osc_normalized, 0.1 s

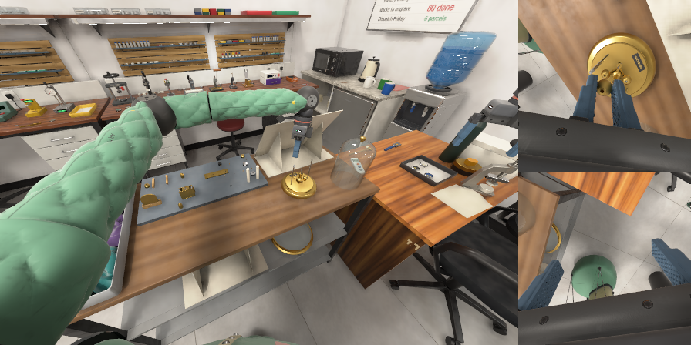R 617 -625 321, 1 0 -100, -40 -91 0, 110. L 747 -112 184, -24 7 -97, 93 -28 -25, 19. Base. Head 4 41. Camera 147 -2 601, 75 5 -66, 7 -100 -1

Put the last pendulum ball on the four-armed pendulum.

[0.001, 0.003, 0.000, 0.000, 0.000, 0.000, -1.00, 0.001, -0.003, -0.136, 0.000, 0.000, 0.000, 0.80, 0.000, 0.000, 0.000, 0.000, 0.000]
